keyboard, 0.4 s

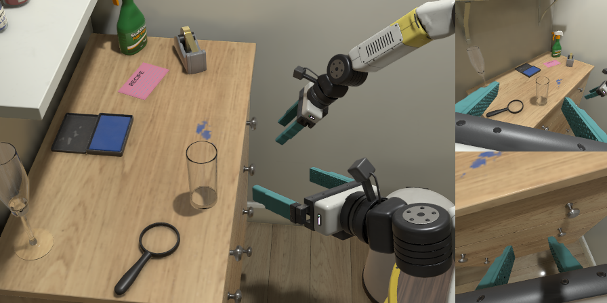R 140 1154 1195, -54 84 9, 15 -1 99, 60. L 95 763 663, -58 40 71, 81 24 53, 110. Camera 1312, 0 72 70, 100 1 0

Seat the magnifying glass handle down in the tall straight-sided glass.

R> d34 r22 w30 z50 L> a70 f56 w47 k19 e13 l5
